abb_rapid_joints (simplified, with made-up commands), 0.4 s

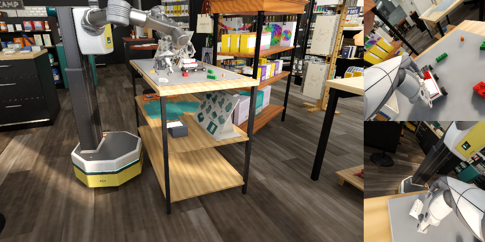R joints 71 76 -79 102 127 -89 -114, 500 -378 902, 0 0 -100, -86 52 0, 32, tips 14 17 124, 16 84 126, 7 47 80, -10 43 71. L joints 97 20 -95 95 61 -82 116, 663 -105 960, 0 0 -100, -96 -27 0, 23, tips 15 -23 122, 17 -77 123, 7 -47 80, -11 -44 71. Torso joints 699. Base. Camera 525 -1754 1167, 5 92 -38, 100 -6 -2
T_ROB_R: MoveAbsJ [70.8,76.0,-78.9,101.6,126.9,-89.1,-113.6], v10, fine, tool0;
T_ROB_R: g_MoveTo 32.4;
T_ROB_R: Set_thumb [14.0,17.2,124.0];
T_ROB_R: Set_index [16.3,84.4,125.5];
T_ROB_R: Set_middle [7.2,47.1,79.9];
T_ROB_R: Set_ring [-10.4,43.1,71.0];
T_ROB_L: MoveAbsJ [97.3,20.2,-94.6,94.9,60.8,-82.3,116.4], v10, fine, tool0;
T_ROB_L: g_MoveTo 23.0;
T_ROB_L: Set_thumb [15.1,-22.7,121.9];
T_ROB_L: Set_index [17.0,-76.6,123.5];
T_ROB_L: Set_middle [7.0,-47.2,79.9];
T_ROB_L: Set_ring [-10.7,-43.6,71.1];
Set_torso [699.2];
Set_base [0.0,0.0,0.0];

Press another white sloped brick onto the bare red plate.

T_ROB_R: g_MoveTo 32.2;
T_ROB_R: Set_thumb [13.8,17.1,124.0];
T_ROB_R: Set_index [16.3,84.6,125.6];
T_ROB_R: Set_middle [7.1,47.2,79.9];
T_ROB_R: Set_ring [-10.4,43.3,70.3];
T_ROB_L: MoveAbsJ [96.7,20.2,-95.0,95.0,60.0,-82.1,116.8], v20, fine, tool0;
T_ROB_L: g_MoveTo 14.8;
T_ROB_L: Set_thumb [16.2,-26.9,121.9];
T_ROB_L: Set_index [18.4,-68.7,123.6];
T_ROB_L: Set_middle [7.0,-47.2,80.0];
T_ROB_L: Set_ring [-10.7,-43.5,71.1];
